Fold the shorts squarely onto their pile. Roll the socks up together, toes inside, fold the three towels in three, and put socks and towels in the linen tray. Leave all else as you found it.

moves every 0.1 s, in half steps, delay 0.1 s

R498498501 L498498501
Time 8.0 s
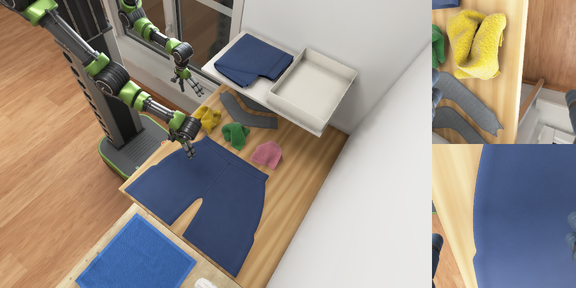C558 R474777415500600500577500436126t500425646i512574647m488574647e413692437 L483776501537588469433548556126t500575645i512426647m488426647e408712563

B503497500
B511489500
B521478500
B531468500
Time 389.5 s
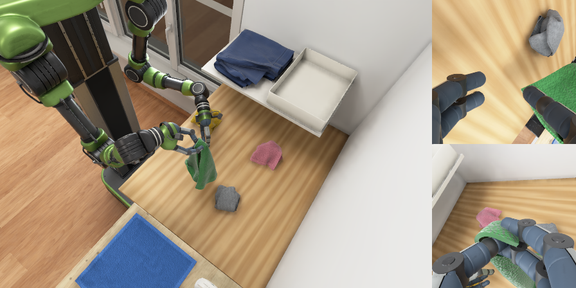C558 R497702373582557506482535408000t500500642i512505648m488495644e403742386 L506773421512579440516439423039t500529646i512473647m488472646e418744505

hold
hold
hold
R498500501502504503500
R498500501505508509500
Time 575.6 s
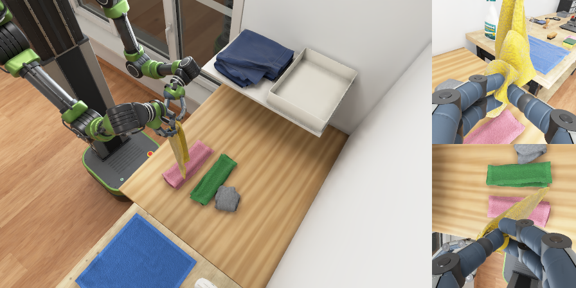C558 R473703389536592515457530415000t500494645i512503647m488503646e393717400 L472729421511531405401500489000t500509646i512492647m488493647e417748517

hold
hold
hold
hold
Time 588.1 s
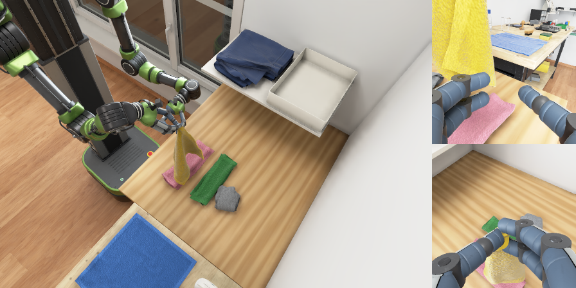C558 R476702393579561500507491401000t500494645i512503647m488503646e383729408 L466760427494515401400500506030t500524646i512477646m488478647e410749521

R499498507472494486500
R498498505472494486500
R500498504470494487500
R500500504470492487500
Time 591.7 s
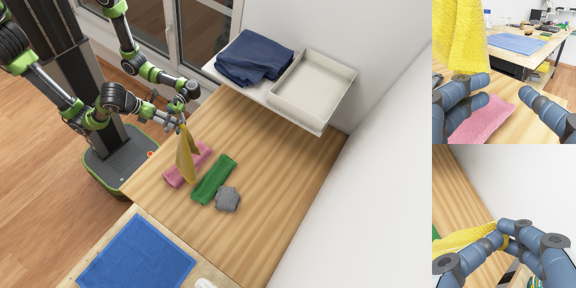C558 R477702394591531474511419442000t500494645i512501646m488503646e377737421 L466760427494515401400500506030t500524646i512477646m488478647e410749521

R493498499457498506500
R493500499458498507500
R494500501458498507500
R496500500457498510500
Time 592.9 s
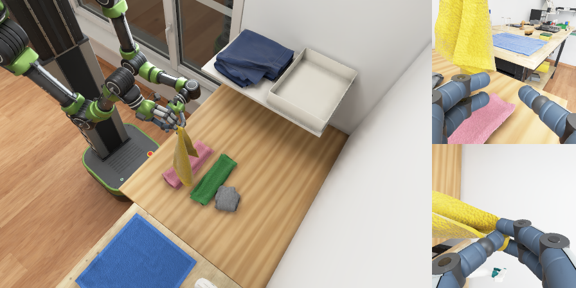C558 R475702393589523460529405509000t500495644i512500646m488503645e377738430 L466760427494515401400500506030t500524646i512477646m488478647e410749521

R493498499464498522500
R493498499463498523500
R493498499464498525500
R494500497465498527500
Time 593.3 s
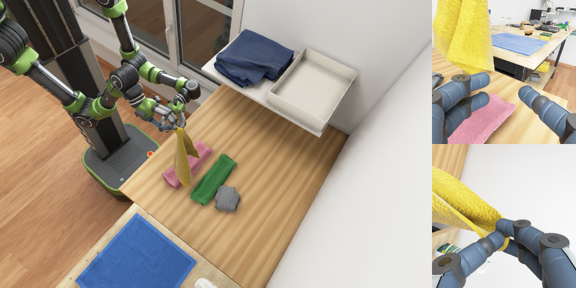C558 R475702393586525456540413529000t500496644i512500646m488502645e378738432 L466760427494515401400500506030t500524646i512477646m488478647e410749521

R494500497467498528500
R495500498467500528500
R493500499468500529500
R493500499468500529500
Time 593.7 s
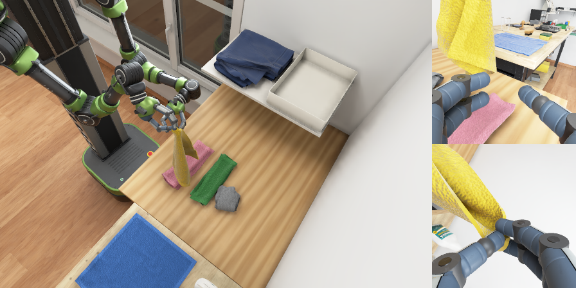C558 R474703392582530452552427545000t500496644i512500646m488503645e380737434 L466760427494515401400500506030t500524646i512477646m488478647e410749521

R492498498469500531500
R495498498472502532500
R495498498476502527500
R495498498481502520500
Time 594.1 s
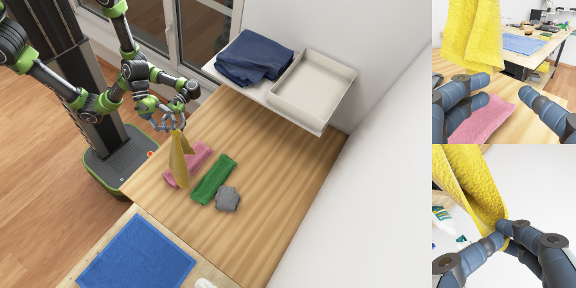C558 R473703392577535446564446556000t500496644i512500646m488503645e382736436 L466760427494515401400500506030t500524646i512477646m488478647e410749521

R496500500488500511500
hold
hold
hold
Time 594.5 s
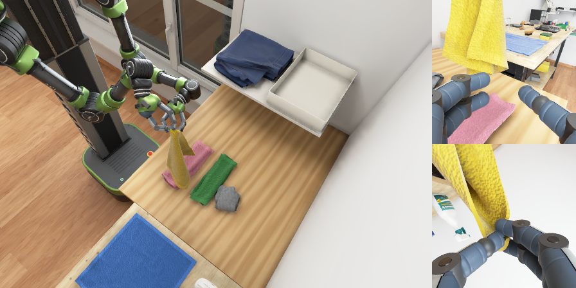C558 R473703391574536444567454559000t500496644i512499646m488503645e382736437 L466760427494515401400500506030t500524646i512477646m488478647e410749521

hold
hold
hold
R496498500
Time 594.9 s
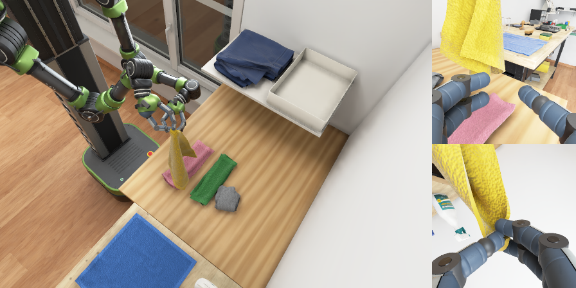C558 R473703391574536443567454559000t500496644i512499646m488503645e382736437 L466760427494515401400500506030t500524646i512477646m488478647e410749521

hold
hold
hold
hold
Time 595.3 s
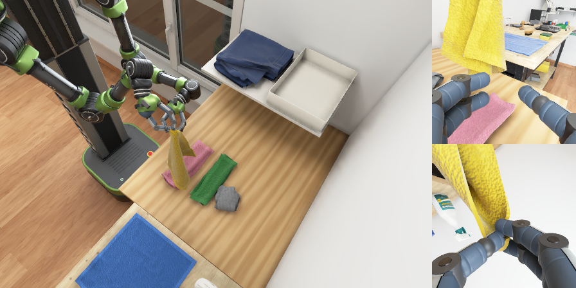C558 R473703391574536443567454559000t500496644i512499646m488503645e382736437 L466760427494515401400500506030t500524646i512477646m488478647e410749521

hold
hold
hold
hold
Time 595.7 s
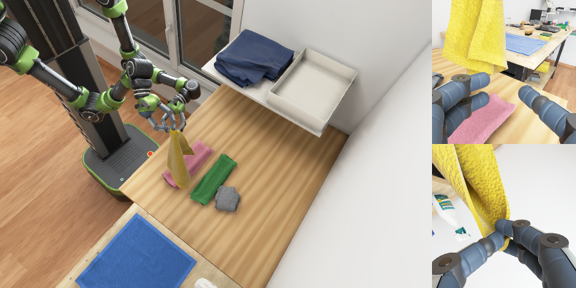C558 R473703391574536443567454559000t500496644i512499646m488503645e382736437 L466760427494515401400500506030t500524646i512477646m488478647e410749521

hold
hold
hold
hold
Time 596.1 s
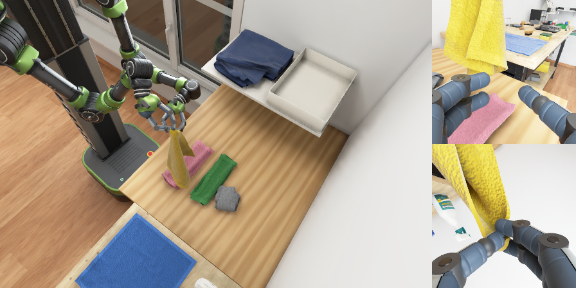C558 R473703391574536443567454559000t500496644i512499646m488503645e382736437 L466760427494515401400500506030t500524646i512477646m488478647e410749521

hold
hold
hold
hold
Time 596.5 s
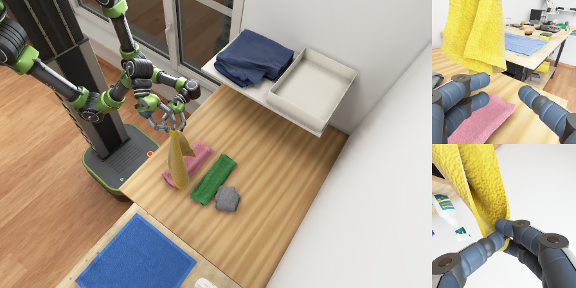C558 R473703391574536443567454559000t500496644i512499646m488503645e382736437 L466760427494515401400500506030t500524646i512477646m488478647e410749521

hold
hold
hold
R497498499504500495500 L499502503501498506500
R496498500510500490500 L502504503502498515500
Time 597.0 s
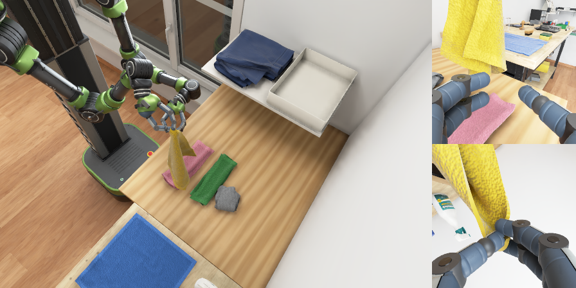C558 R473703391574536444567454558000t500496644i512499646m488503645e382736437 L466760427494515401400500506030t500524646i512477646m488478647e410749521

R494498501519498480500 L503506505505500525500
R492498502524498473500 L505506504510502531500
R492498502528498468500 L506508506514502533500
R492498502530500467500 L506508506515502535500
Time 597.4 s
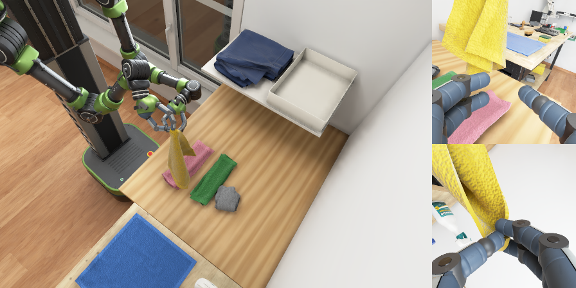C558 R473703392579533448560441553000t500496644i512500646m488502645e380737435 L467761428492517402401486505030t500524646i512477646m488478647e412749521

R490498503533500468500 L506508506518502536500
R490498503534500467500 L505508504519504538500
R490498503537500468500 L505508504520504535500
R489498504538500470500 L506506503520502535500
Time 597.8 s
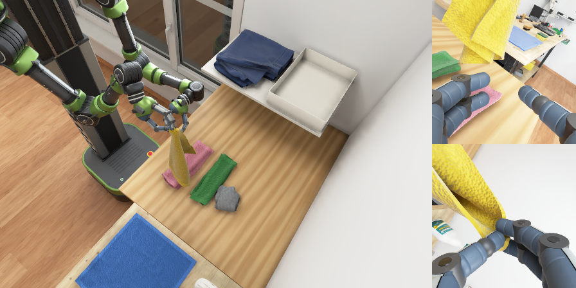C558 R472703392585527454546420538000t500496644i512500646m488502645e376739433 L468763429485526404408462504030t500524646i512477646m488478647e415748519

R489498504539500471500 L506504503521502534500
R490498506537502472500 L506504503521502534500
R490496506538502474500 L505504502520502535500
R488498507539502476500 L505504502518500536500
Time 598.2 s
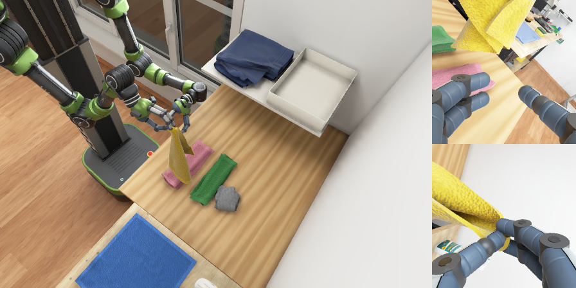C558 R471702393588523458534408521000t500496644i512501646m488502645e373740431 L469764429479532408416446500030t500524646i512477646m488478647e418748518

R487498505540502478500 L503504501518500536500
R487498505541502479500 L503502501518500536500
R489496504539502480500 L503502498521504534500
R488496507539502483500 L505500497526506534500
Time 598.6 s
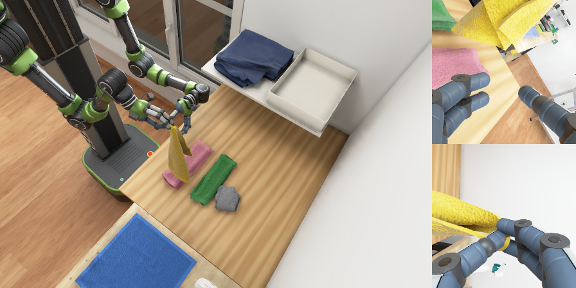C558 R469702394590521462522402498000t500496644i512501646m488502645e371741429 L470765430471536411429430494030t500524646i512477646m488478647e421747516

R488496507537502484500 L504500495528508533500
R488498507536502487500 L504498495528510533500
R486498508537502488500 L504500495527510535500
R486496508537500488500 L505500497527510535500
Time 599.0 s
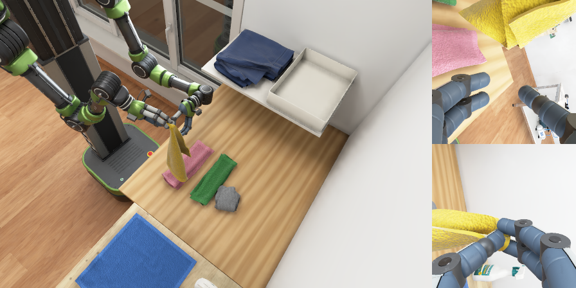C558 R468702395591521465513404477000t500496644i512502646m488502645e369742427 L471766429459542419444419486030t500524646i512477646m488478647e427746513

R483496507537500488500 L505500497528510534500
R483496507538500490500 L506498494529512532500
R482496508539502492500 L506498494531512531500
R483496510540502494500 L506500494531512531500
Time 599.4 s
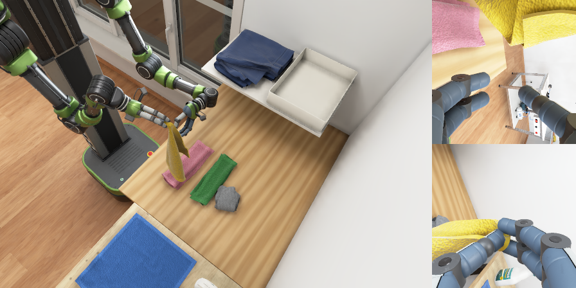C558 R465702396592523469508411456000t500496644i512502647m488502645e367742425 L472766429445545429460412475030t500524646i512477646m488478647e433743510

R483496510540502494500 L506500494533512530500
R483496510540500494500 L505500493533512530500
R482498508539500496500 L505498493534512529500
R482498508540500498500 L507498492536510528500
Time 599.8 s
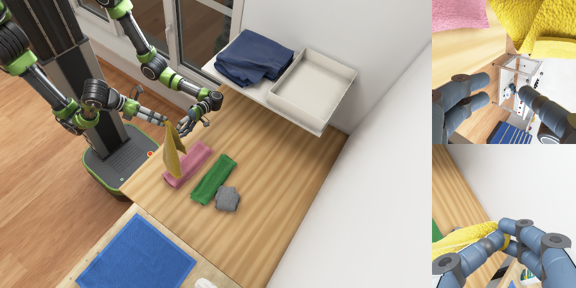C558 R463701398593527474505423436000t500496644i512503647m488502645e365742423 L473766428432546442474412461030t500524646i512477646m488478647e440740505

R482498508538500499500i500475485 L508498493535510526500
R481496511538500499500 L508500493535510526500
R481496511538500502500 L506500494535508526500
R481496511539500504500 L505498493535508526500
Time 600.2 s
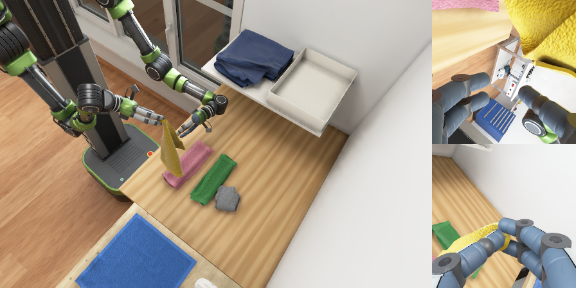C558 R460701399593532481505439421000t500496644i512503647m488502645e364742421 L474767427422544456485418444030t500524646i512477646m488478647e447736501

R479498512540504505500 L505498493535504526500
R479498512539506508500 L505496493535502526500
R477496513540508510500 L505494493537498525500
R478496514539506512500 L505492493537498525500
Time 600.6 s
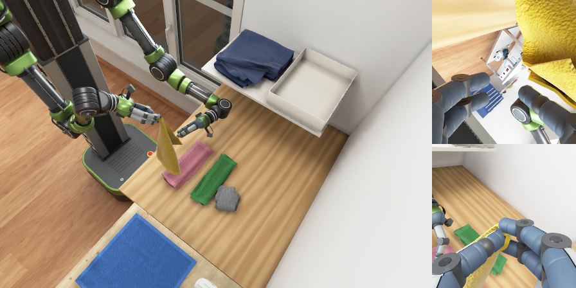C558 R457702401591539487504459409000t500496644i512503647m488502645e364742420 L475766426414539467496430429030t500524646i512477646m488478647e452732497

R477496515539506512500 L504490491539498524500
R477496515538506515500 L504488491537498525500
R476496514538506515500 L502486492537498525500
R476496514539506517500 L503484489537498525500
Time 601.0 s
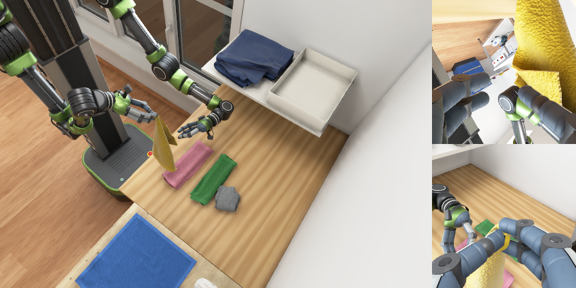C558 R453701404587549493503480402000t500496644i512504647m488502645e365741418 L476765424409532474506447415030t500524646i512477646m488478647e455729495

R474498515539504520500 L501484490539498524500
R474498515537504521500 L503482489539498524500
R474498515537502521500 L503482489539498524500
R477496515534502520500 L501482490537498525500
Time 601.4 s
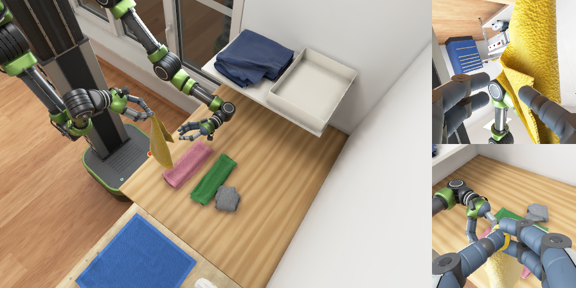C558 R449701406581559503501502400000t500496644i512504647m488502645e366740415 L477762422405523479513468406030t500524646i512477646m488478647e458726492

R478496514530502517500 L502482492531498522500
R481498511524502514500 L500486496523498517500
R488498507 L499490498515500510500
R493498504
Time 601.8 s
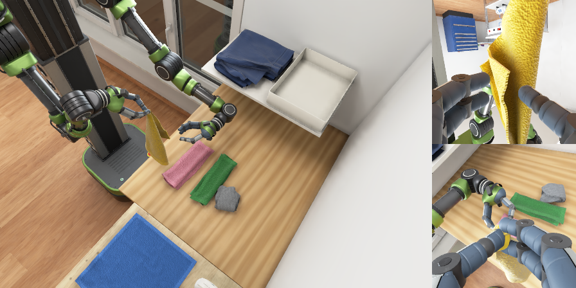C558 R446701408574566512499519402000t500496644i512504647m488502645e366740414 L478760421403514481517487402030t500524646i512477646m488478647e459724491

L497496499503500501500
L498498501
hold
hold
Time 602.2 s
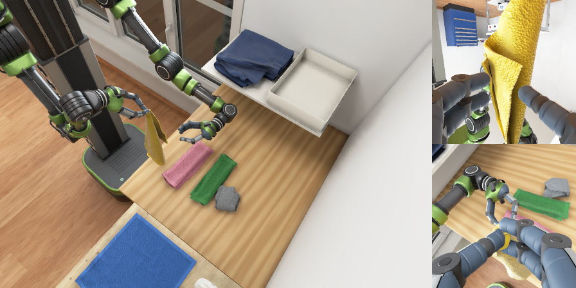C558 R446701408574566513499520402000t500496644i512504647m488501645e366740414 L478759421403514482517489402030t500524646i512477646m488478647e459724491

hold
hold
hold
hold
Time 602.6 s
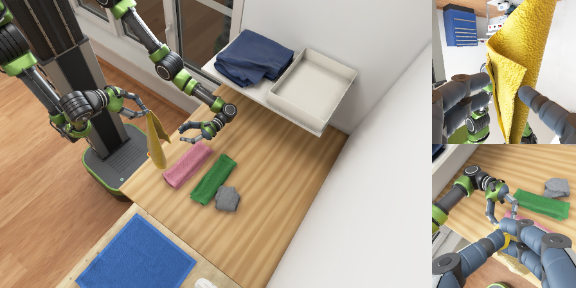C558 R446701408574566513499520402000t500496644i512504647m488501645e366740414 L478759421403514482517489402030t500524646i512477646m488478647e459724491

hold
hold
hold
hold
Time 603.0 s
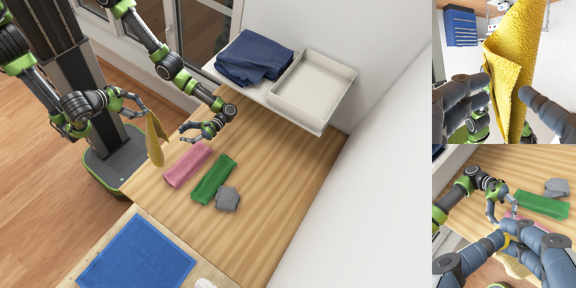C558 R446701408574566513499520402000t500496644i512504647m488501645e366740414 L478759421403514482517489402030t500524646i512477646m488478647e459724491

hold
hold
hold
hold
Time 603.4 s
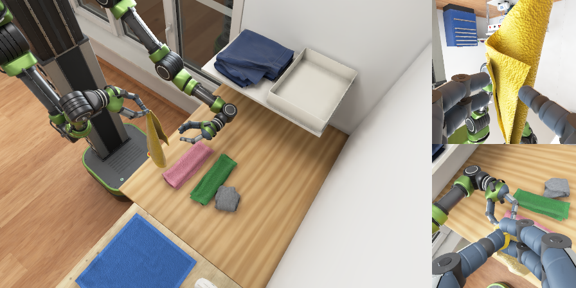C558 R446701408574566513499520402000t500496644i512504647m488501645e366740414 L478759421403514482517489402030t500524646i512477646m488478647e459724491

hold
hold
hold
hold
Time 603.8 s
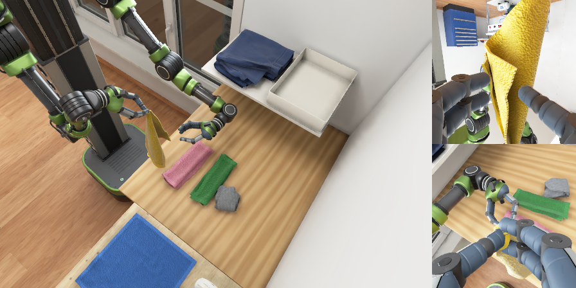C558 R446701408574566513499520402000t500496644i512504647m488501645e366740414 L478759421403514482517489402030t500524646i512477646m488478647e459724491

hold
hold
hold
hold
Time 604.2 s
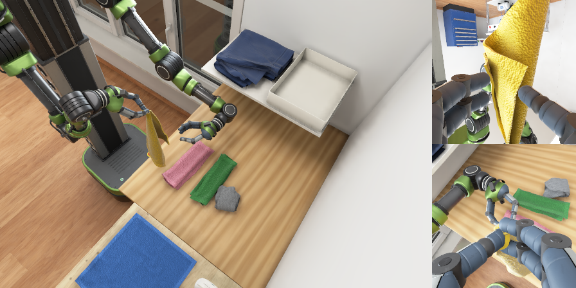C558 R446701408574566513499520402000t500496644i512504647m488501645e366740414 L478759421403514482517489402030t500524646i512477646m488478647e459724491

hold
hold
hold
hold
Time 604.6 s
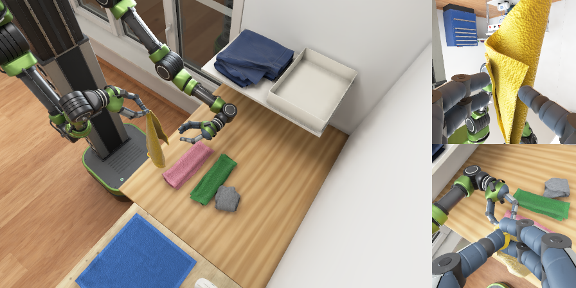C558 R446701408574566513499520402000t500496644i512504647m488501645e366740414 L478759421403514482517489402030t500524646i512477646m488478647e459724491

hold
hold
hold
hold
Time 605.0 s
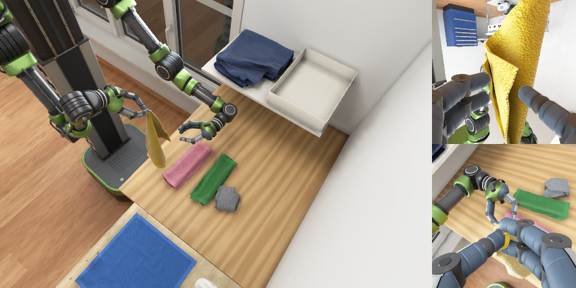C558 R446701408574566513499520402000t500496644i512504647m488501645e366740414 L478759421403514482517489402030t500524646i512477646m488478647e459724491

hold
hold
hold
hold
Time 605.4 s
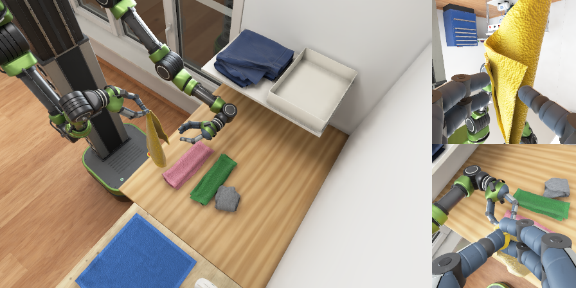C558 R446701408574566513499520402000t500496644i512504647m488501645e366740414 L478759421403514482517489402030t500524646i512477646m488478647e459724491

hold
hold
hold
hold
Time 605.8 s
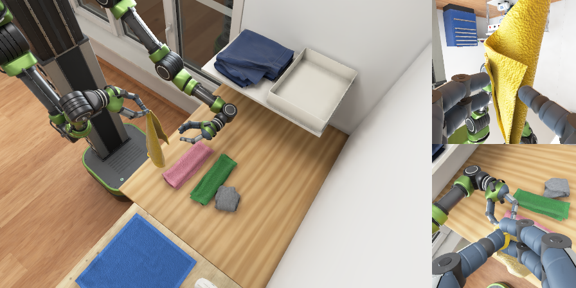C558 R446701408574566513499520402000t500496644i512504647m488501645e366740414 L478759421403514482517489402030t500524646i512477646m488478647e459724491

hold
hold
hold
hold
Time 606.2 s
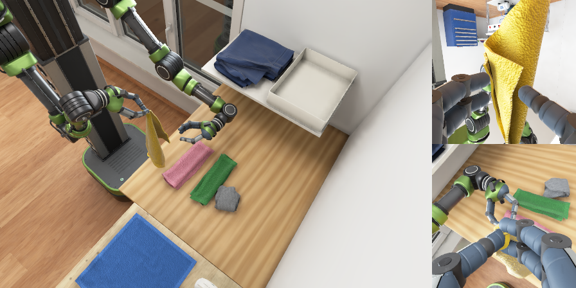C558 R446701408574566513499520402000t500496644i512504647m488501645e366740414 L478759421403514482517489402030t500524646i512477646m488478647e459724491

hold
hold
hold
hold
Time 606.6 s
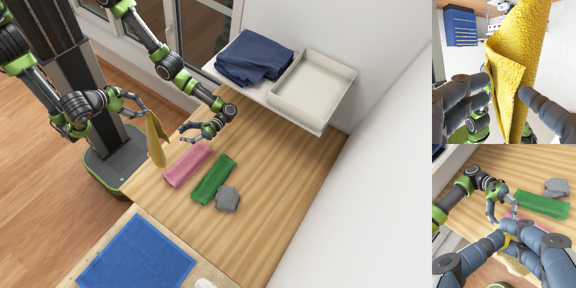C558 R446701408574566513499520402000t500496644i512504647m488501645e366740414 L478759421403514482517489402030t500524646i512477646m488478647e459724491

hold
hold
hold
hold
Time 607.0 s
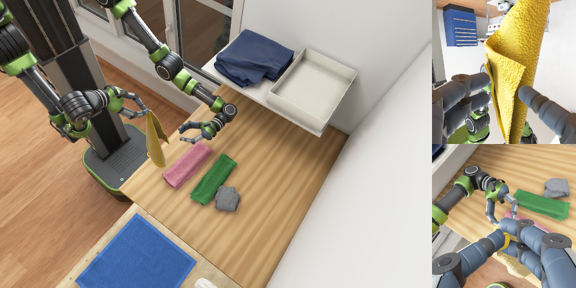C558 R446701408574566513499520402000t500496644i512504647m488501645e366740414 L478759421403514482517489402030t500524646i512477646m488478647e459724491

hold
L488496502501502497500t500499500
L480494505503506494500t500492497i500506498m500506498
L466492505505510488500t500497500i500503500m500503500
L458492507506512485500t500492497i500506498m500507498
L451492507506514483500t500484494i500513496m500513496
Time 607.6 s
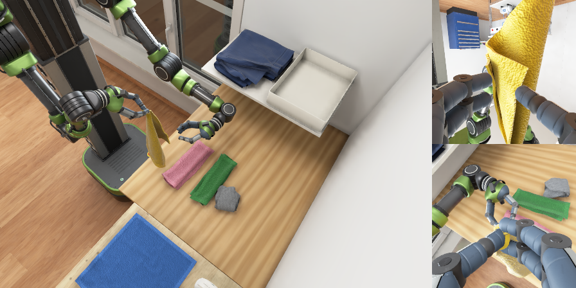C558 R446701408574566513499520402000t500496644i512504647m488501645e366740414 L475759421403518485513490401022t500519644i512480646m488481646e455728492

L449492508506516483500t500499500i500501500m500502500
L449490508506516483500t500494499i500505500m500505499
L451490507506516483500t500510504i500493503m500492503
L458492507506512485500m500494502
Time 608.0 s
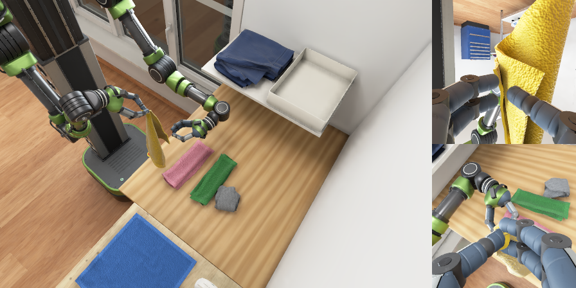C558 R445701408574566513499520402000t500496644i512504647m488501645e366740414 L467758423404528495503493400009t500512643i512486645m488487645e448732493

L466492505505510488500
hold
hold
hold
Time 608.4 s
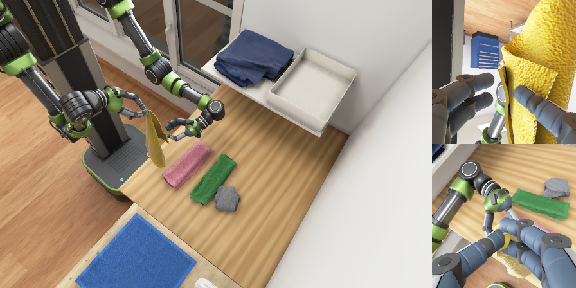C558 R445701408574566513499520402000t500496644i512504647m488501645e366740414 L462757423406535501498496400021t500520645i512481646m488481647e446734493

hold
hold
L497498502
hold
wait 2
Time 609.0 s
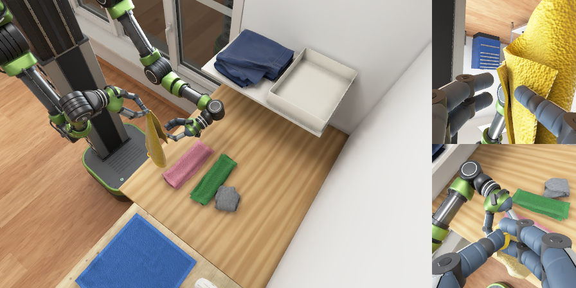C558 R445701408574566513499520402000t500496644i512504647m488501645e366740414 L461757423406534501498496400022t500520645i512481646m488481647e445734493

hold
hold
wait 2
L498500501499500498500
L497500502
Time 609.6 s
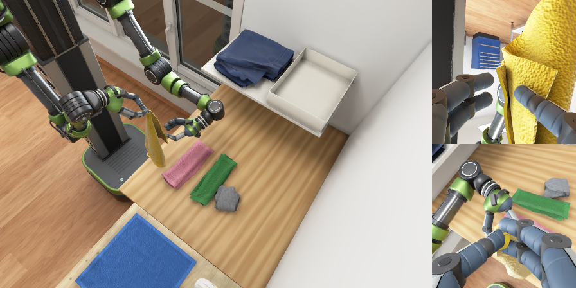C558 R445701408574566513499520402000t500496644i512504647m488501645e366740414 L462757423406535501498496400022t500520645i512481646m488481647e445734493

L492502502
L485504502
L479506503
L474508503
